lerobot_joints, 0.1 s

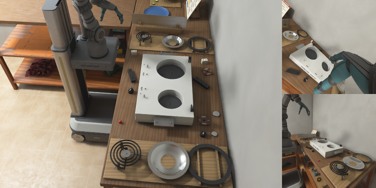R joints 118 17 68 43 14 107 -45, 240 -286 447, 1 3 -100, 100 -4 1, 81, tips 13 -10 103, 18 89 104, 3 90 105. Torso joints 488. Base. Camera 492 -1368 1140, -7 67 -74, 100 10 0
{"j1.pos": 117.7, "j2.pos": 17.4, "j3.pos": 68.0, "j4.pos": 42.8, "j5.pos": 14.0, "j6.pos": 106.6, "j7.pos": -44.5, "grip.pos": 100, "thumb_x.pos": 12.6, "thumb_y.pos": -10.3, "thumb_z.pos": 103.3, "index_x.pos": 17.8, "index_y.pos": 89.0, "index_z.pos": 104.3, "middle_x.pos": 3.4, "middle_y.pos": 89.6, "middle_z.pos": 105.3, "t1.pos": 487.6, "forward.pos": 0.0, "left.pos": 0.0, "turn_left.pos": 0.0}

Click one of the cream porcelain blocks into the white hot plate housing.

{"j1.pos": 110.1, "j2.pos": 21.0, "j3.pos": 64.3, "j4.pos": 42.0, "j5.pos": 10.0, "j6.pos": 102.1, "j7.pos": -35.6, "grip.pos": 100, "thumb_x.pos": 12.6, "thumb_y.pos": -10.3, "thumb_z.pos": 103.3, "index_x.pos": 17.8, "index_y.pos": 89.0, "index_z.pos": 104.3, "middle_x.pos": 3.4, "middle_y.pos": 89.6, "middle_z.pos": 105.3, "t1.pos": 487.6, "forward.pos": -0.1, "left.pos": -0.1, "turn_left.pos": 0.0}
